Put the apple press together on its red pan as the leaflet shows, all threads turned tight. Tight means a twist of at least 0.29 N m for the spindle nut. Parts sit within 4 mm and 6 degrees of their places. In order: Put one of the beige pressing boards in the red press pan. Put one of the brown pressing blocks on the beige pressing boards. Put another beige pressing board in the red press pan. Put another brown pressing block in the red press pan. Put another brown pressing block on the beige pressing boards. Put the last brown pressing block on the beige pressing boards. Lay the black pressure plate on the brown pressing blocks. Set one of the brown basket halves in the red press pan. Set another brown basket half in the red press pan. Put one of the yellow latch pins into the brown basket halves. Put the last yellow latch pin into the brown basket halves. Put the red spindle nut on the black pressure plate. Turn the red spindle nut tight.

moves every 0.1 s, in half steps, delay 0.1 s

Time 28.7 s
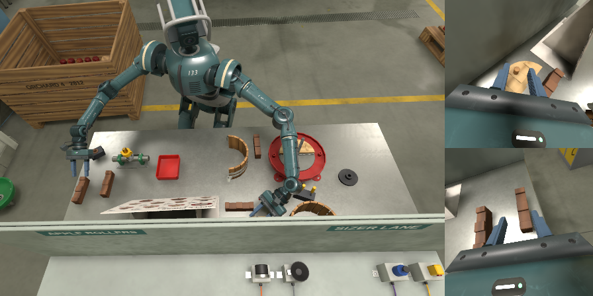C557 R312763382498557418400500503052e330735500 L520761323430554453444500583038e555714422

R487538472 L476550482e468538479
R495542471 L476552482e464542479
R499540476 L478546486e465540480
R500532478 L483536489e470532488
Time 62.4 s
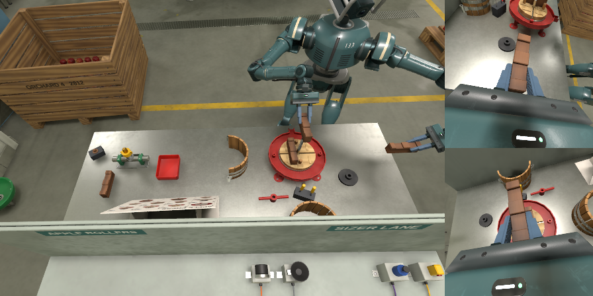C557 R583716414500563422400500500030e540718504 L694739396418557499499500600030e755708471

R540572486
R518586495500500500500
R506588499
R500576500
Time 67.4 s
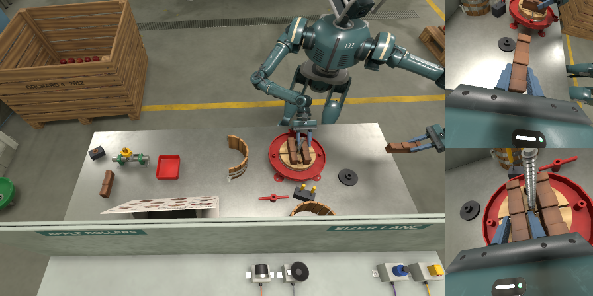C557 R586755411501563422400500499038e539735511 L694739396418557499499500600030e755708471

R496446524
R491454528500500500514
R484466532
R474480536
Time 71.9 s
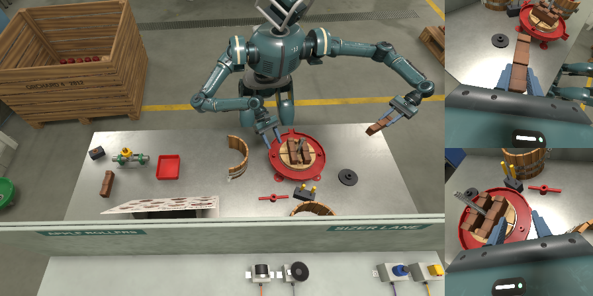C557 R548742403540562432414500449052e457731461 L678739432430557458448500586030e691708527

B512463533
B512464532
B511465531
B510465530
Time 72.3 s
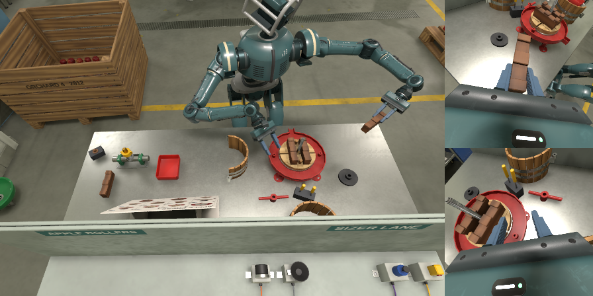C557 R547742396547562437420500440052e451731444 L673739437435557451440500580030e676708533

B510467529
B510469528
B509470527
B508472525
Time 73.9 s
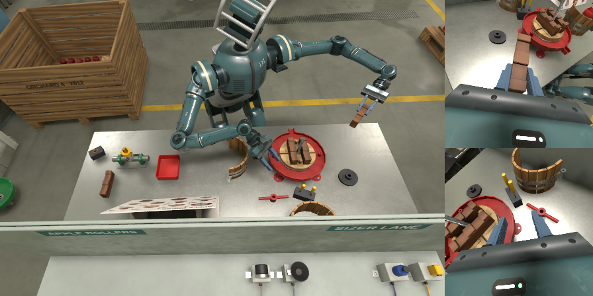C557 R546742379560562449435500424052e442731407 L659739447447557438424500564030e643708542

hold
hold
R474500495500502500500 L477500492500508500500
R446500491500504500500 L450498482500516500500
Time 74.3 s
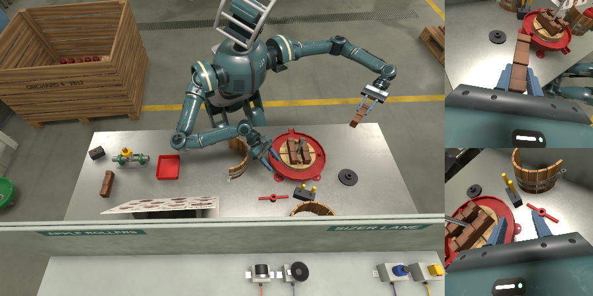C557 R544742379559562448435500424052e440731408 L658740447446557439425500566030e643708541

R419500485502506501500 L426496471500522500500
R401500483502506501500 L412496466500528500500
R392502482502508501500 L403498463500532500500
R391500481502508501500 L401496462500532500500
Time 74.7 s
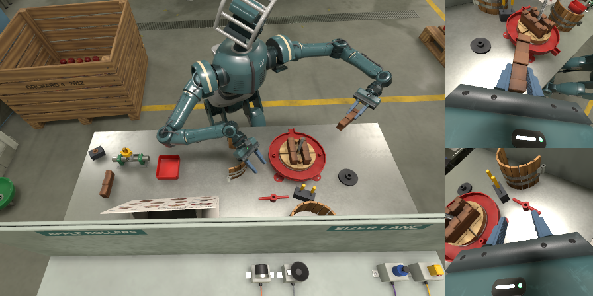C557 R524742375556563446431500428052e420725416 L639739439435558451440500580030e644711535

R390500478502508501500 L401496462500532500500
R390500478502508501500 L403498463500532500500
R391500481501508503500 L403498463500532500500e499510435
R391500481501508503500 L403498463500532500500e496506433
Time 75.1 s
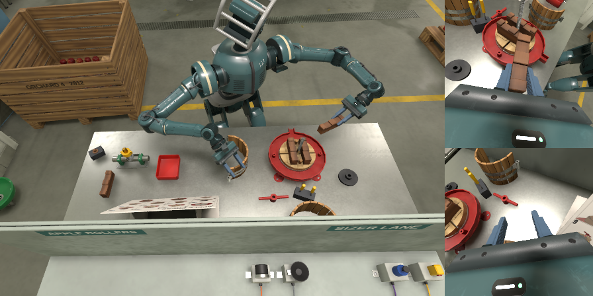C557 R500742371553564444427500432052e402712430 L618739431425558468461499592030e644714522

R389500480500508500500 L407496463500532500500
R389502480500508500500 L411498464499530502500
R391502481502508501500e474430569 L415500466499528502500
R392500482502508501500e483444563 L418500468500526500500
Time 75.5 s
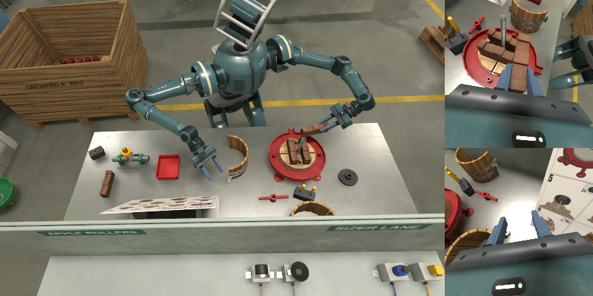C557 R476742367549564441423500436052e392695447 L597738423419557486483500599030e642716505

R396500484502508501500 L429498473500522500500
R398502488502510501500 L445498478498518499500
R398500495502510501500 L464500486498512499500
R396500499502510501500 L477500492500508500500
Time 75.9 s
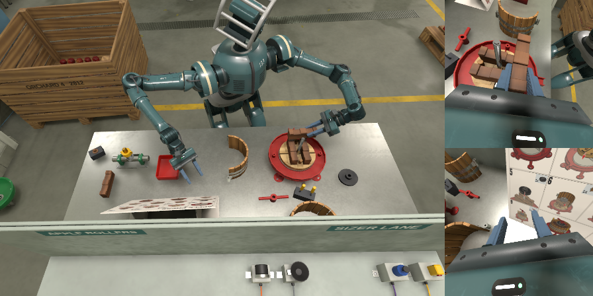C557 R453742364544565438419500442052e390685459 L585738418419558498497500600030e637717494

R394500502502512504500
R390500504502514504500 L497498498
R389500506503514502500
R387502505502514501500
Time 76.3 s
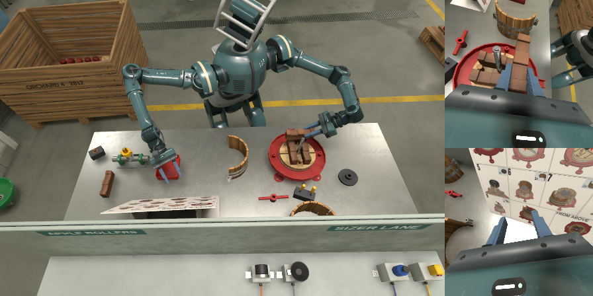C557 R429742365537567436413500450052e389684470 L583738418419558499499500600030e637717492

R387502505502514501500 L500500500
R389500506503514502500e494522527
R387500505503514502500
R387502505503514502500
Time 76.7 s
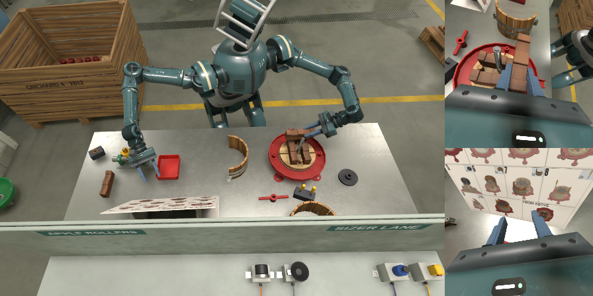C557 R404742367530568433409500460052e388688476 L583738418419558499499500600030e637717492

R387502505503512502500
R387500505502514501500
R390500504502514501500
R390500504503514502500
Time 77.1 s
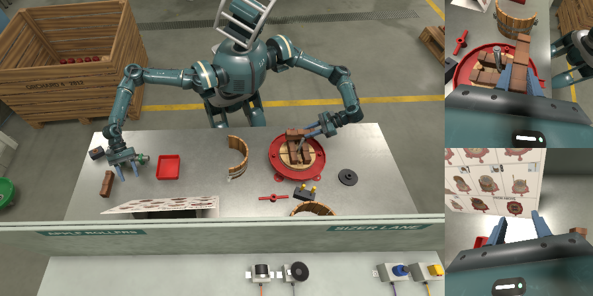C557 R379743368522570432405500469052e387692476 L583738418419558499499500600030e637717492

R394506509503514502500
R400514518503516502500
R413530531502518501500
R424544546503520502500
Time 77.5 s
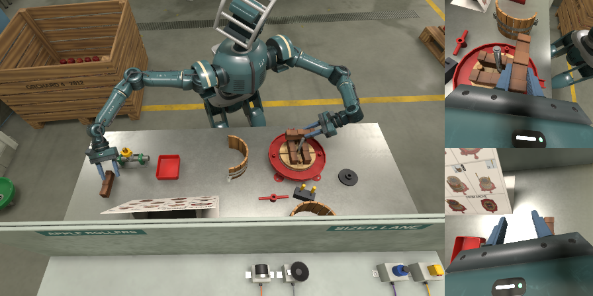C557 R358746372514572432402500480052e387695474 L583738418419558499499500600030e637717492

R437554557504520501500
R449560560504520501500e500518533
R459554555504518501500
R469544544503514499500
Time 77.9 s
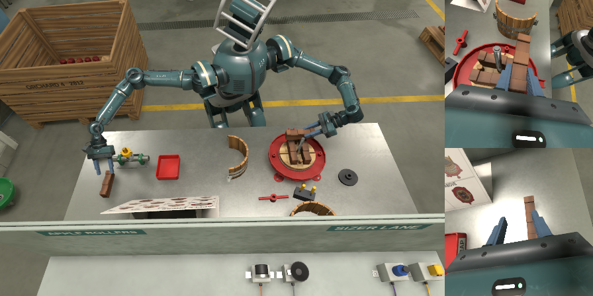C557 R346758384504574432400500494052e386698480 L583738418419558499499500600030e637717492

R480530530502510501500
R488518518502506501500
R493508510
hold
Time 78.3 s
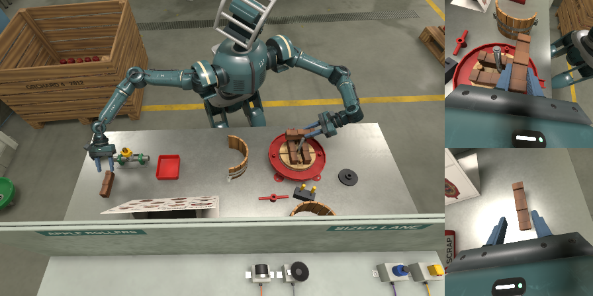C557 R343763389501574433400500499052e387699482 L583738418419558499499500600030e637717492

hold
hold
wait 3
R498514492 L500516488500500507500
R497530483 L500532478498500513500
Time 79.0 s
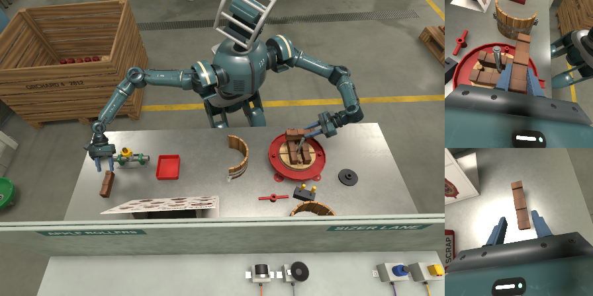C557 R343764389501574433400500499052e386700481 L583739417418557499499500600030e636718492

R496542476 L500532478500500512500
R496544476 L500520486500500507500
R496538481 L500508493
R495530485 L499502497
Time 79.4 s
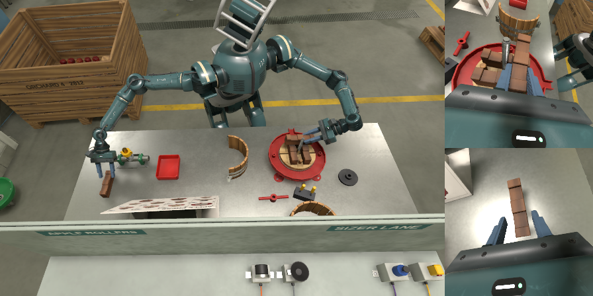C557 R342773384501574433400500499052e386705475 L583744414414551499499500600030e634722489

R498516492 L500500500
hold
hold
R499500502499500502460
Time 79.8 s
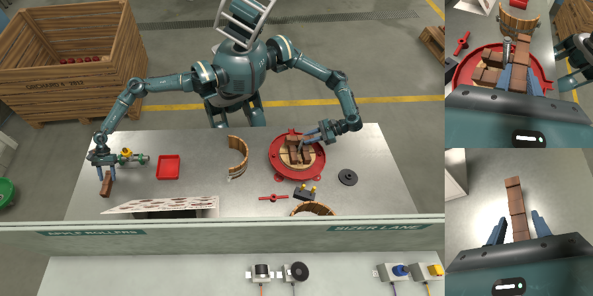C557 R342775383501574433400500499052e386707473 L583744414414552499499500600030e634722489

R499500502499500502460
R500500500500500500460
R500500500500500500461
hold
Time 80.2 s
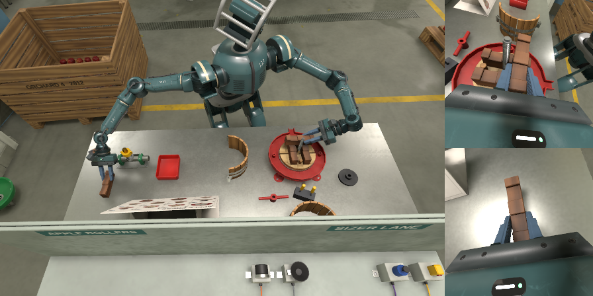C557 R342775383500574433400500499030e386707473 L583744414414552499499500600030e634722489

hold
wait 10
R501476498 L500498500
R507452497 L501498498
R519440493500494500500 L503504499
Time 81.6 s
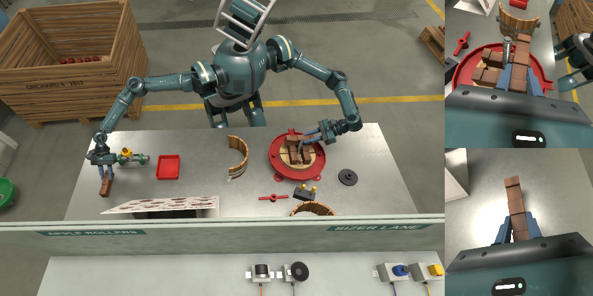C557 R342770383500574433400499499029e386703475 L583744413414552499499500600030e634722489

R533436490500490500500 L503512499501500498500
R548430486500484500500 L500512500502500497500
R561422480498480499500 L499506502501500496500
R566420479499478497500 L500504500499500494500
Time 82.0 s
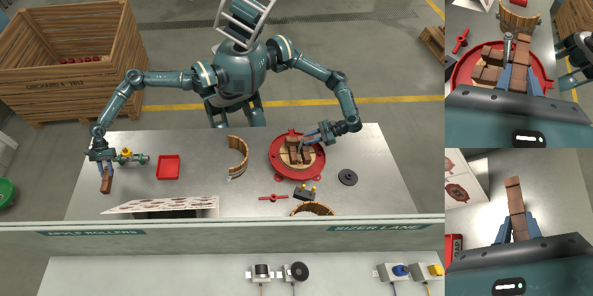C557 R352755379507574434401499488029e387695477 L583746413416554499499500600030e634722489

R570422481500478500500e502478508
R577434484500478500500e504478512 L500502500501500498500
R589448489498480499500e503482517
R598470497498480499500e504482519
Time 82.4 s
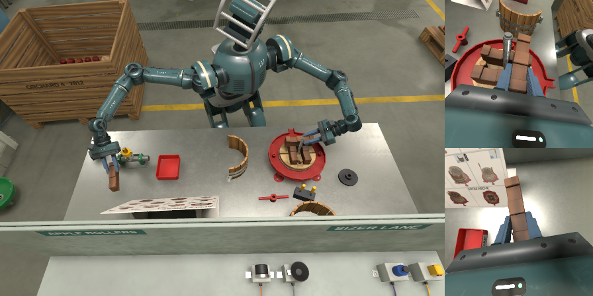C557 R369740376518575436404500472029e387690480 L583746413417555499499500600030e634721489

R603486503498480499500e505484522 L500502500
R610496507501482498500e505484518
R613498509501482498500
R613500509500480500500
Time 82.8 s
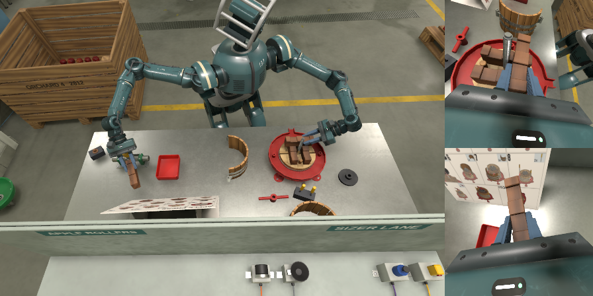C557 R393739377527575439409500459029e389686484 L583746413417555499499500600030e634722489

R614498508498480499500
R614500508501482498500
R613500509501482498500
R613500509500480500500
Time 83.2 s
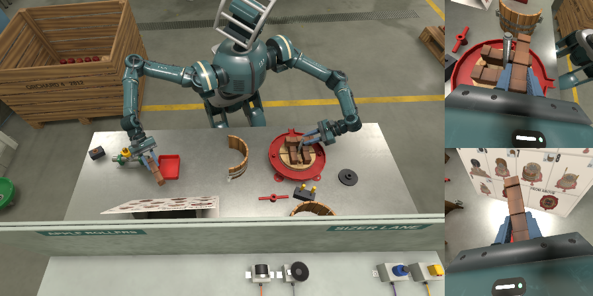C557 R417739379535575444415500447029e389682483 L583746413417555499499500600030e634721489

R613498509498480499500
R613500509498482499500e500498467
R613500509500482500500e499498461
R612498508501482498500
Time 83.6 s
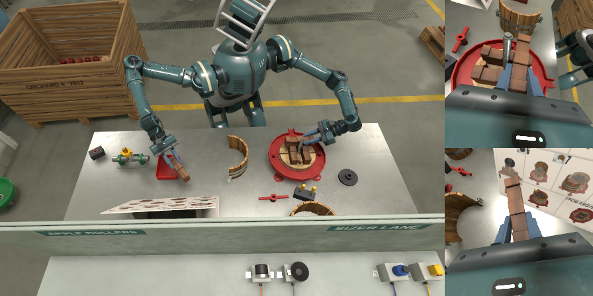C557 R442739381543574449424499435029e390680476 L583746413417555499499500600030e634721489

R612500511501480498500
R613500509500480500500
R613498509498482499500
R613498509499482497500
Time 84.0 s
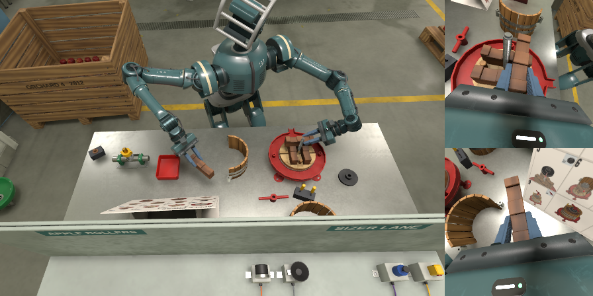C557 R467739383550575456434500425029e391682462 L583746413417555499499500600030e634721489

R612500511501482498500
R610500510500482500500
R612498508500480500500
R613498509500480500500
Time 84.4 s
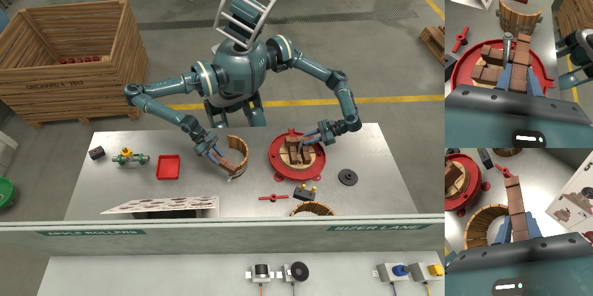C557 R491739385555575463445500416029e395700441 L583746413417555499499500600030e634721489

R613500509499482497500e577620397
R613500509499482497500e592594407
R614498512498480499500
R614498512500480500500
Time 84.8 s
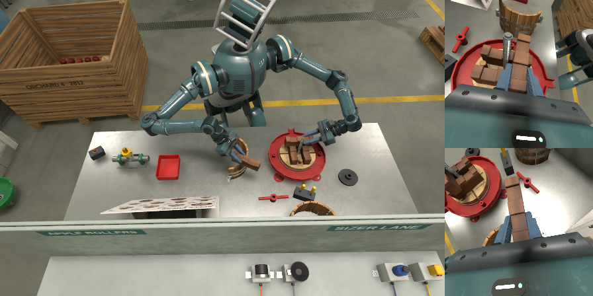C557 R516739387560574471457500410029e414723420 L583746413417555499499500600030e634721489

R612500511500482500500
R609500512500482500500
R601500511499482497500
R580498509499486497500
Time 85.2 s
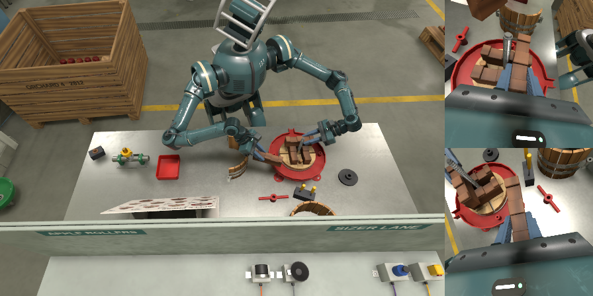C557 R539739389564574480470500405029e437730408 L583746413417555499499500600030e634721489

R555498507500490500500
R528498504
R509500501
hold
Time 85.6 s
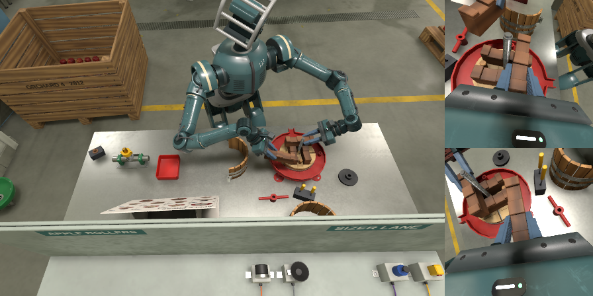C557 R547738390564575483474500403029e445730406 L583746413417555499499500600030e634721489

hold
hold
L500502500500500500510
L500502500500500500508
hold
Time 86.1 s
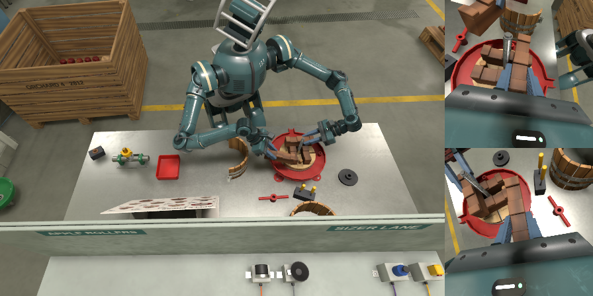C557 R547739390564575483474500403029e445731406 L583747413417555499499500600038e634722489

hold
hold
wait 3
R504500501 L500496500
R521498504498494499500 L509480501
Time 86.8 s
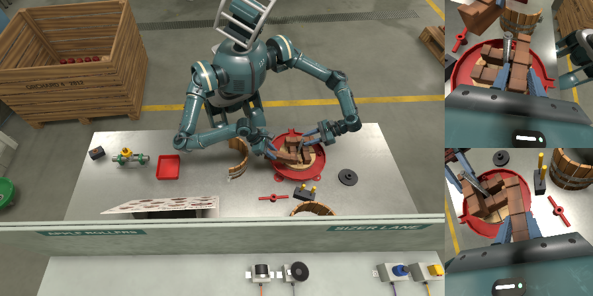C557 R547739390564575483474500403029e445731406 L583746413417555499499500600038e634721489

R541494507498488499500 L521460501
R553494511500486500500 L532454499500498500500e508470503
R559496512500484500500 L539460499500492500516
R565498514500482500500 L548480496501484498500
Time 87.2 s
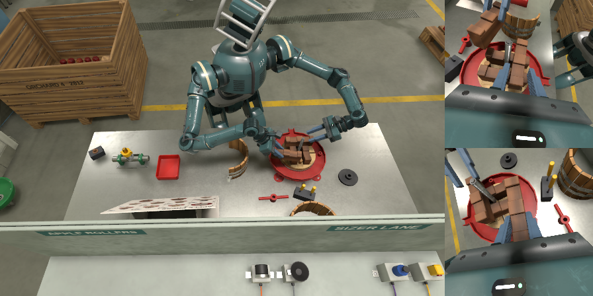C557 R558738392566575489484500401029e455730404 L590738413417555497496500600043e636716490

R569498514500480500500 L559502493501478498500
R563500513498482499500 L570518491500472500500
R551500509499486497500 L580524490498466499500
R533498507500490500500 L583524490499464497500
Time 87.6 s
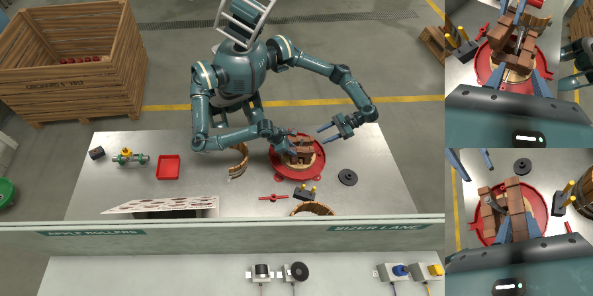C557 R571738395567574498497500400029e467729403 L605740411420556480476500597054e639717497

R521498504500494500500 L586524489501464498500
L584524488501466498500
L581524489501466498500
L572524485501466498500
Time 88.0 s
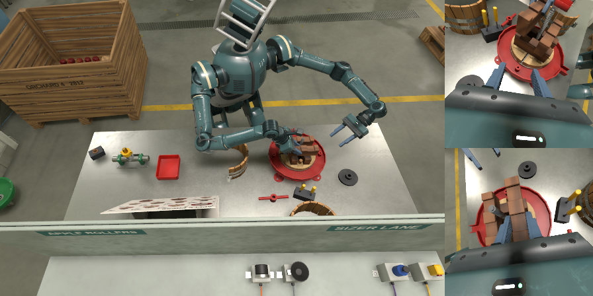C557 R574738395567575500500500400029e470729403 L623745409428558461452500587054e641718503

L560524482500466500500
R500500500 L545526475500468500500e503500514
L534528470501468498500
L524528463501466498500
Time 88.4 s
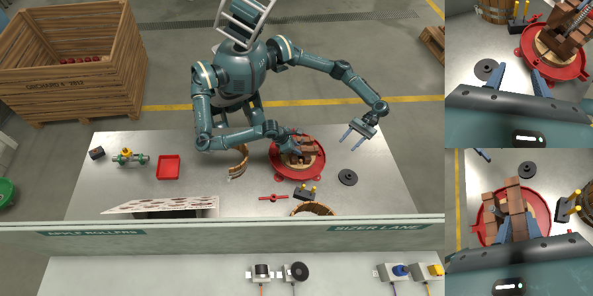C557 R574738395567575500500500400029e470729403 L634751404440558444432500573054e641718505

L517530459501464498500
L518532457501464498500
L517532459501464498500
L518530462501466498500
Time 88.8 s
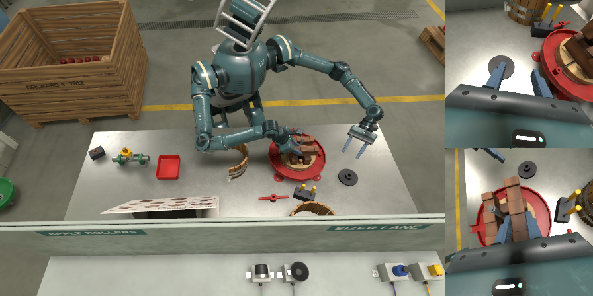C557 R574738395567575500500500400029e470729403 L638758395458559431415500552054e641720505

L517526463501468498500
L514522471501474498500
L510518478500480500500
L508512484500486500500
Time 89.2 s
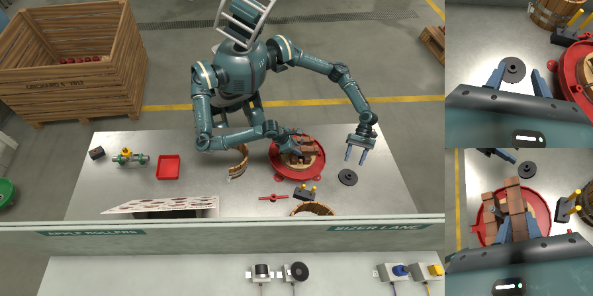C557 R574738395567575500500500400029e470729403 L641763389472560425406500534054e640721503

L507510490503490499500
hold
L500500500500498500500
hold
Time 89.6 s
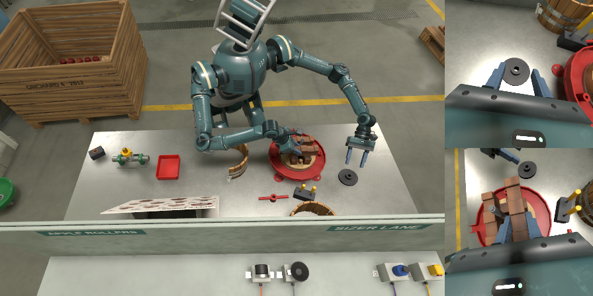C557 R574738395567575500500500400029e470729403 L642764387476560424405500530054e640721502

hold
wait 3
R502512508501500496500 L498518492
R502524516500500493500 L496536481
R500524514500500493500 L491550473
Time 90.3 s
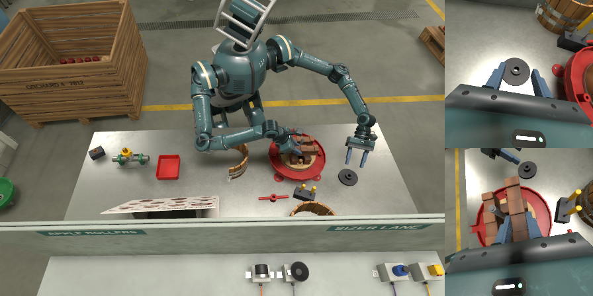C557 R574740397568573500500500400029e469731404 L642767386476560424405500530054e638723500

R499514509 L491550470
R499506504499500497500 L493546474
R501502503 L496534481
L497520491
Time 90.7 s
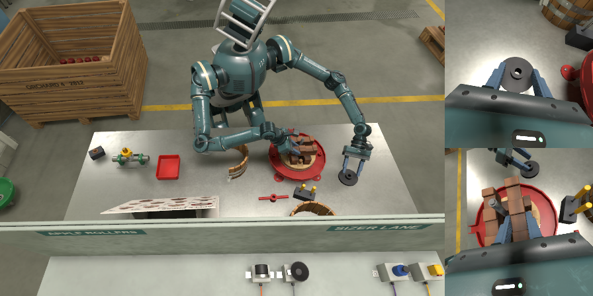C557 R574742398570571499500499400029e467733404 L640777380476560424405500530054e634729493

hold
hold
L500500500500502500460
L501500498500502500460
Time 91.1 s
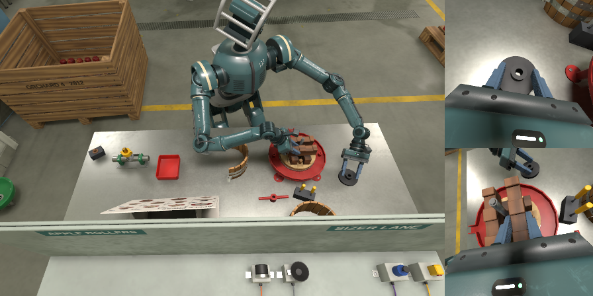C557 R574743398570571499500499400029e467733404 L640778380476560424405500530054e633729492

L500500500500500500460
L500500500500500500460
L500500500500500500464
hold
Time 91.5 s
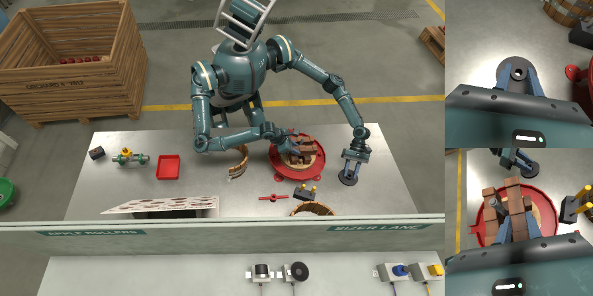C557 R574742398570571499500499400029e467733404 L640778379476560424405500531031e633729492

hold
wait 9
L500484500
R501502498 L500468500e510478507
R500508500 L501456498e511474505
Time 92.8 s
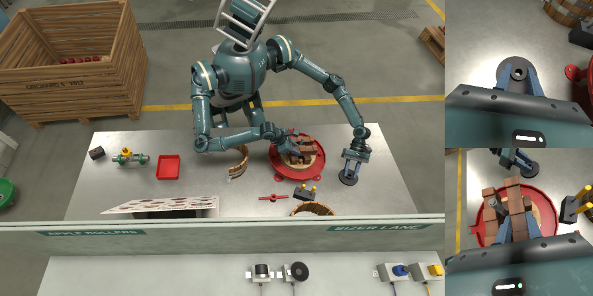C557 R574743398570571499500499400029e467733404 L640776379476561424405500531031e634727493

R499512502 L502460501e509480508
R500512500499500502500 L499476502e506490506
R500506500499500504500 Le502496504
R500502500500500507500 L500496500
